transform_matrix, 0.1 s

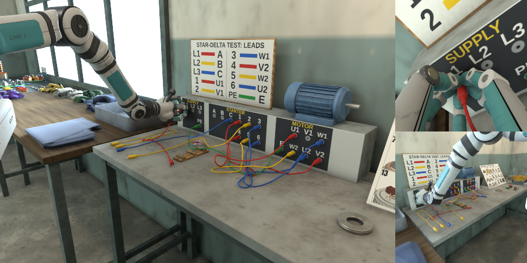R 765 505 103, 93 32 -17, -16 -6 -99, 11, tips 0 -11 142, 11 -4 146, 10 10 144, -11 11 144, -12 -5 146. Camera 290 -667 403, 40 86 -31, 91 -42 -1
matrix: 0.322 -0.158 0.933 0.765 -0.947 -0.057 0.317 0.505 0.003 -0.986 -0.168 0.103; gripper: 0.011; thumb: 0.000 -0.011 0.142; index: 0.011 -0.004 0.146; middle: 0.010 0.010 0.144; ring: -0.011 0.011 0.144; little: -0.012 -0.005 0.146

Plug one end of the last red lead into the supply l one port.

matrix: 0.323 -0.160 0.933 0.757 -0.946 -0.057 0.318 0.502 0.003 -0.985 -0.170 0.103; thumb: 0.000 -0.011 0.141; index: 0.012 -0.004 0.145; middle: 0.010 0.011 0.143; little: -0.012 -0.005 0.145
